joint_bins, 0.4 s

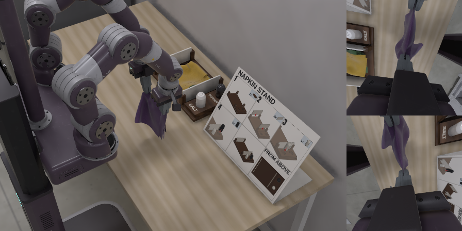R joints -10 -14 69 88 19 36 -94, 356 -91 213, 0 20 -98, 100 -1 -1, 2. L joints -20 4 44 102 23 28 -91, 356 36 213, 0 -19 -98, -100 1 0, 2. Torso joints 789. Base. Camera -238 -1115 1404, 36 59 -72, 85 -52 0

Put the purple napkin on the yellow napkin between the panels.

128 127 128 129 128 128 127 10 127 127 128 129 128 128 129 15 128 191 194 129
